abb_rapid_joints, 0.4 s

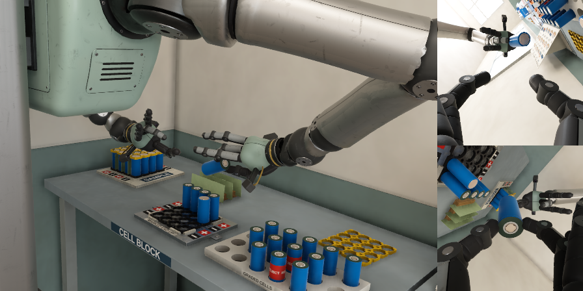R joints 71 65 -111 118 -8 21 6, 408 -63 209, 5 92 -38, -67 31 67, 25, tips 0 -22 144, 23 84 143, 0 21 146, -23 78 145. L joints 52 64 -97 94 0 65 1, 420 149 211, -9 -100 2, 70 -8 -71, 47, tips 0 33 144, 23 -100 131, 0 -31 147, -23 -102 129. Torso joints 892. Base. Camera -371 -715 511, 73 64 -25, 67 -74 5
T_ROB_R: MoveAbsJ [71.1,64.7,-111.0,118.4,-7.6,21.4,6.3], vmax, fine, tool0;
T_ROB_R: g_MoveTo 25.0;
T_ROB_R: Set_thumb [0.0,-21.7,144.5];
T_ROB_R: Set_index [23.0,83.9,143.1];
T_ROB_R: Set_middle [0.0,20.9,146.3];
T_ROB_R: Set_ring [-23.0,77.8,144.8];
T_ROB_L: MoveAbsJ [51.6,63.6,-96.7,93.7,0.4,64.8,1.2], vmax, fine, tool0;
T_ROB_L: g_MoveTo 46.6;
T_ROB_L: Set_thumb [0.0,32.9,144.4];
T_ROB_L: Set_index [23.0,-100.3,131.2];
T_ROB_L: Set_middle [0.0,-31.5,146.6];
T_ROB_L: Set_ring [-23.0,-102.4,129.1];
Set_torso [891.6];
Set_base [0.0,0.0,0.0];

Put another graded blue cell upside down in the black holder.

T_ROB_R: MoveAbsJ [57.4,54.2,-107.1,110.2,10.3,28.6,5.3], vmax, fine, tool0;
T_ROB_R: g_MoveTo 10.5;
T_ROB_R: Set_thumb [0.0,3.9,133.5];
T_ROB_R: Set_index [23.0,88.9,139.7];
T_ROB_R: Set_middle [0.0,-17.0,126.3];
T_ROB_L: MoveAbsJ [51.5,63.6,-96.6,94.1,0.4,64.3,1.3], vmax, fine, tool0;
T_ROB_L: g_MoveTo 46.7;
T_ROB_L: Set_thumb [0.0,33.0,144.4];
T_ROB_L: Set_index [23.0,-102.7,128.7];
T_ROB_L: Set_middle [0.0,-31.5,146.5];
T_ROB_L: Set_ring [-23.0,-102.3,129.1];
Set_base [0.1,0.0,0.0];
